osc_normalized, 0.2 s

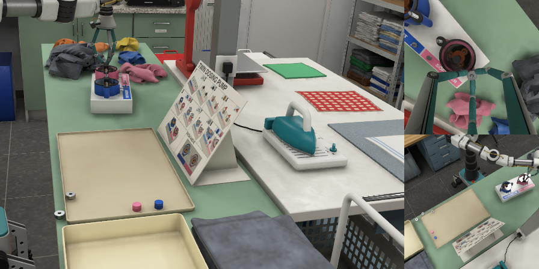R 626 195 125, 0 0 -100, -6 100 0, 20, tips 0 -16 198, 16 6 199, -12 10 198. Base. Camera 61 -1924 752, 41 82 -40, 91 -42 7

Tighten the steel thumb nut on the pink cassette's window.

[0.000, 0.000, 0.000, -0.001, -0.001, -0.194, 0.78, 0.000, 0.025, -0.016, -0.036, -0.008, -0.022, 0.022, -0.020, -0.017, 0.000, 0.000, 0.000]
